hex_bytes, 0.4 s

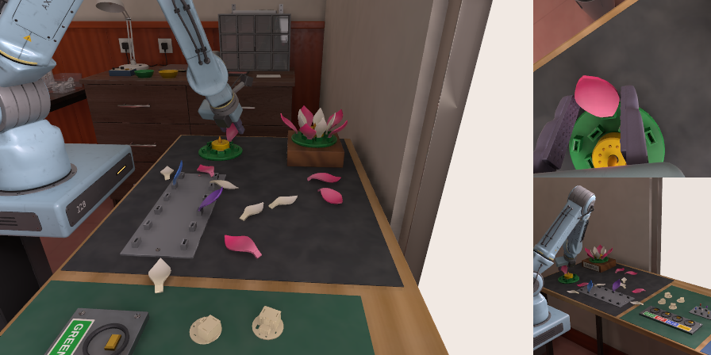R -73 274 850, 28 80 52, 90 -4 -43, 42. Camera 324, 0 44 90, 100 0 0

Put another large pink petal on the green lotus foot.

7D28256A584F7547866C5
